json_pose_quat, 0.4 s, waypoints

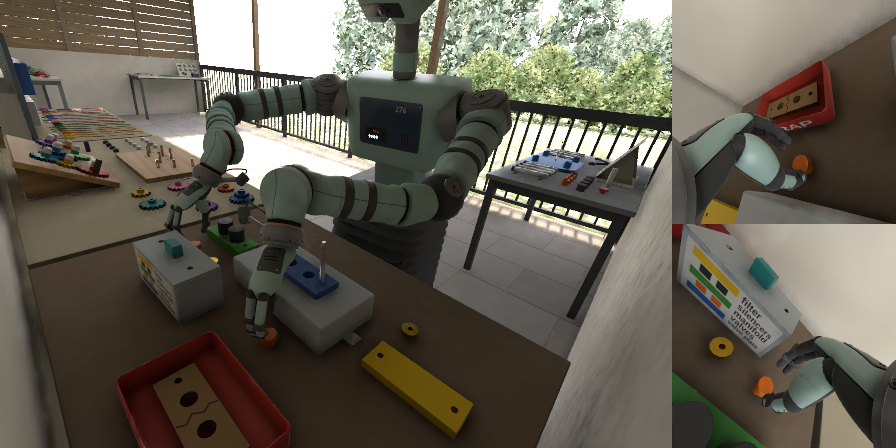R 612 -204 831, 0 0 -100, 99 -15 0, 38, tips 13 14 105, 20 65 105, 6 64 105. L 694 120 832, 0 0 -100, -87 -48 0, 38, tips 13 -14 104, 20 -65 105, 6 -65 105. Base. Camera 947 408 1185, -74 -50 -44, -59 81 7
{"right": {"position": [0.612, -0.204, 0.831], "rotation": [0.000, 0.760, 0.650, -0.001], "gripper": 0.038, "thumb": [0.013, 0.014, 0.105], "index": [0.020, 0.065, 0.105], "middle": [0.006, 0.064, 0.105]}, "left": {"position": [0.694, 0.120, 0.832], "rotation": [0.000, 0.862, -0.508, 0.000], "gripper": 0.038, "thumb": [0.013, -0.014, 0.104], "index": [0.020, -0.065, 0.105], "middle": [0.006, -0.065, 0.105]}, "base": [0.000, 0.000, 0.000]}

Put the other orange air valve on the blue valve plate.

{"right": {"position": [0.612, -0.204, 0.820], "thumb": [0.013, 0.016, 0.105], "middle": [0.006, 0.063, 0.105]}, "left": {"position": [0.693, 0.123, 0.821], "thumb": [0.013, -0.015, 0.104], "index": [0.020, -0.064, 0.105], "middle": [0.006, -0.063, 0.105]}}
